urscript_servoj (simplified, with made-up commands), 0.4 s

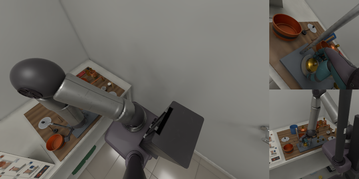R joints -31 41 8 127 -136 31 151, 409 220 810, 3 -8 -100, 96 29 1, 65, tips 14 7 124, 21 88 126, 3 86 125, -13 83 122, -27 85 110. Torso joints 676. Base. Camera -19 100 1546, 30 -42 -86, -81 -58 0
servoj([-0.5419, 0.7077, 0.1419, 2.2183, -2.3812, 0.5325, 2.6360])
rq_move(83)
set_thumb([0.014, 0.007, 0.124])
set_index([0.021, 0.088, 0.126])
set_middle([0.003, 0.086, 0.125])
set_ring([-0.013, 0.083, 0.122])
set_little([-0.027, 0.085, 0.110])
set_torso([0.676])
set_base([0.000, 0.000, 0.0000])

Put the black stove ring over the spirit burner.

servoj([-0.5500, 0.6709, 0.1309, 2.2252, -2.3531, 0.5051, 2.6098])
rq_move(86)
set_thumb([0.015, 0.008, 0.124])
set_index([0.021, 0.086, 0.126])
set_ring([-0.013, 0.086, 0.122])
set_little([-0.027, 0.088, 0.110])
